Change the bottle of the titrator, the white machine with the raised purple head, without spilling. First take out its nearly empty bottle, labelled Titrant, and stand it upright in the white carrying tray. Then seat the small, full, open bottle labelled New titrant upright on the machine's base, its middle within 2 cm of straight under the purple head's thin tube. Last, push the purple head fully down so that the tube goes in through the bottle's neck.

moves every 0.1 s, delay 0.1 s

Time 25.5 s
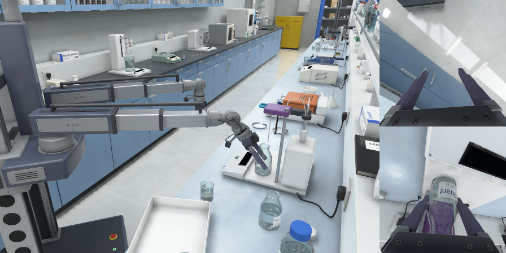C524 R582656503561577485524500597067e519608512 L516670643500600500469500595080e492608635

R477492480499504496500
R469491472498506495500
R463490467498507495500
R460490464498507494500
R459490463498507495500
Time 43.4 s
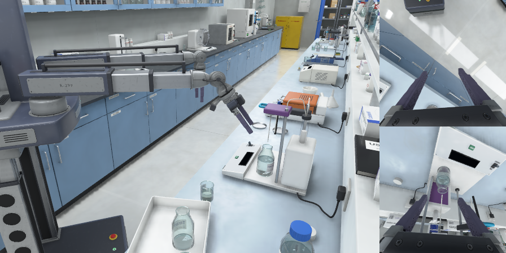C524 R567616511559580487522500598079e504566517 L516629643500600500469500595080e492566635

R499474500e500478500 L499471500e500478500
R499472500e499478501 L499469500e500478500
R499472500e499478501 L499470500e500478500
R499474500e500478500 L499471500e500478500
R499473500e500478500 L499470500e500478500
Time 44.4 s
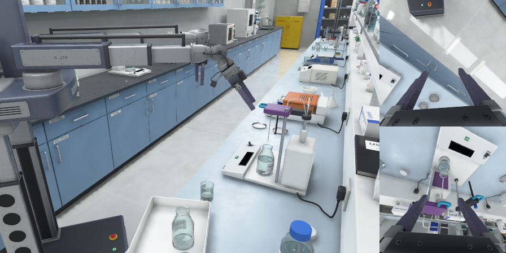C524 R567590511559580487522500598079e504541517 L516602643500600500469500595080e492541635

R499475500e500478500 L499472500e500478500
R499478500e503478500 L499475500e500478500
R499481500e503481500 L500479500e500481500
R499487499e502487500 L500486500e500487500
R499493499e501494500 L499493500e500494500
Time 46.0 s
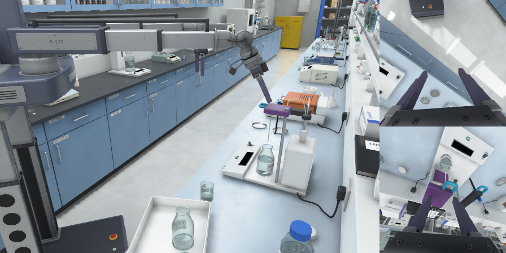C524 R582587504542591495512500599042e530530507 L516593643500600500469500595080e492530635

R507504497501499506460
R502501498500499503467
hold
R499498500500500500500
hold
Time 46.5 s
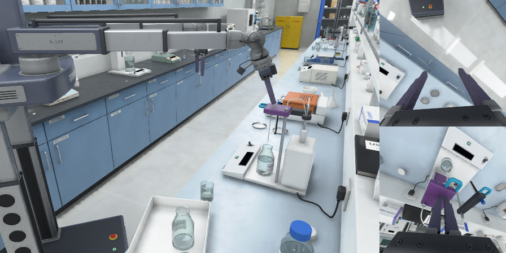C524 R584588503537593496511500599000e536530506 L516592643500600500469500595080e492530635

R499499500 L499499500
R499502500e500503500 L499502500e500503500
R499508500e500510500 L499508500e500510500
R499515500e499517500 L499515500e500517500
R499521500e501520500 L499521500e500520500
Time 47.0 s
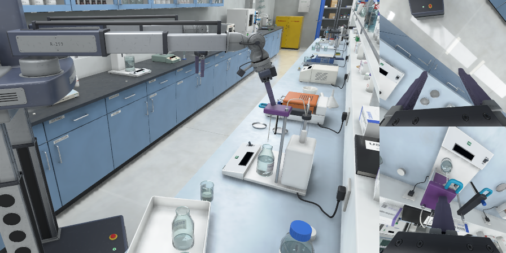C524 R584593503536593496511500599000e536533506 L516597643500600500469500595080e492533635

R499526500e503522499 L499526500e500522500
R499528500e503523499 L499528500e500523500
R499527500e502522500 L499528500e500522500
R499525500e500522500 L499527500e500522500
R499525500e500522500 L499527500e500522500
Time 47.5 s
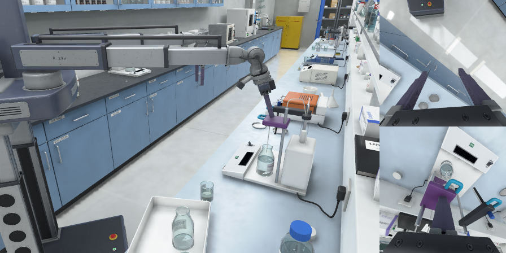C524 R584605503535594496511500599000e537546506 L516609643500600500469500595080e492546635

R499526500e501522500 L499528500e500522500
R499526500e501522500 L499528500e500522500
R499526500e501522500 L499528500e500522500
R499525500e500522500 L499527500e500522500
R499524500e500522500 L499526500e500522500
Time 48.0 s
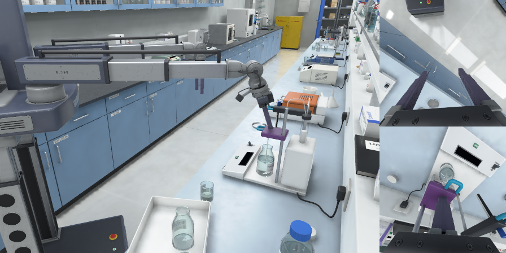C524 R584619503535593496511500599000e537559506 L516623643500600500469500595080e492559635

R499521500e498522500 L499523500e500522500
R499515500e497518500 L499516500e500518500
R499507500e498509500 L499508500e500509500
hold
hold
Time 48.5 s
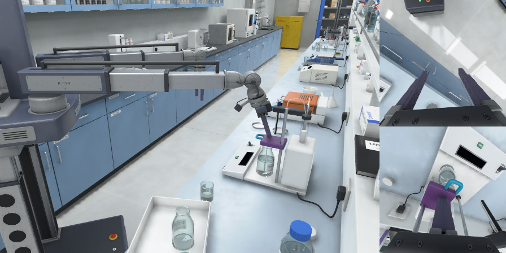C524 R584624503537593496511500599000e536566506 L516629643500600500469500595080e492566635

R499499500500500502500
R499501500501500503500
R499501500501500503500
R499500500500500503500
hold
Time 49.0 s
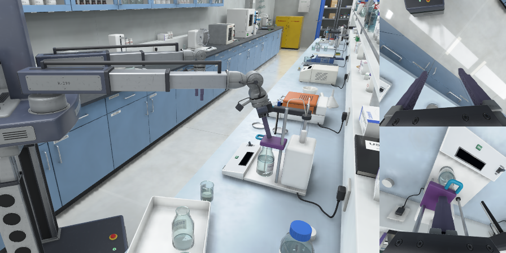C524 R584625503532595497511500599000e538566506 L516629643500600500469500595080e492566635

hold
R499499500500500501500
R499500500501500502500
R499500500501500503500
L500499500
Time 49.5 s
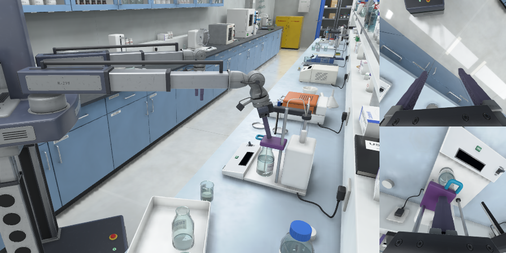C524 R584625503530595497511500599000e540566505 L516628643500600500469500595080e492566635

hold
hold
hold
R499498500499500498500
R497496501499500494540
R492492501499500491540
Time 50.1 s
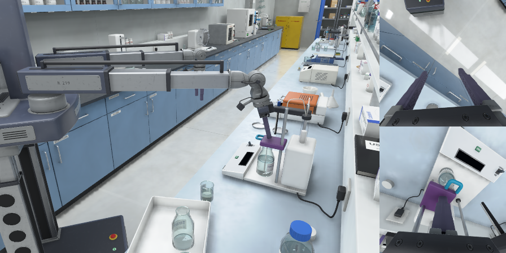C524 R584625503532595496511500599000e537566506 L516629643500600500469500595080e492566635

R484490502499500490540
R474489503499500490540
R466490504499500491540
R462491504499500493540
R462493504499500495540
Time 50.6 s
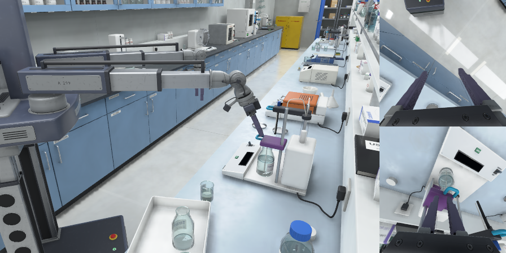C524 R571621505547588495511500599030e514566508 L516628643500600500469500595080e492566635

R470495504500500497540
R480497503500500498537
R491498501
R497499500
hold
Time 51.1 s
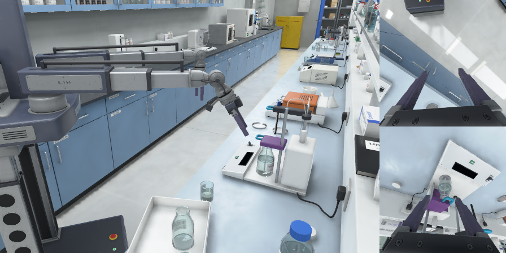C524 R560619506551586495511500599079e503566509 L516628643500600500469500595080e492566635

hold
hold
hold
hold
hold
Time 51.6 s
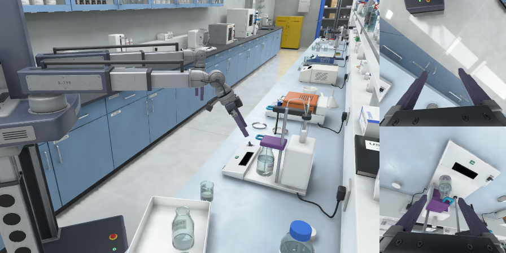C524 R560620506551586495511500599080e503566509 L516628643500600500469500595080e492566635

hold
hold
hold
hold
hold
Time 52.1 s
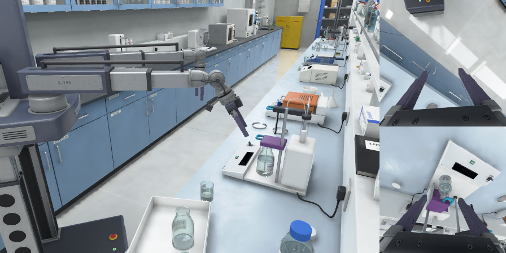C524 R560620506551586495511500599080e503566509 L516628643500600500469500595080e492566635

done
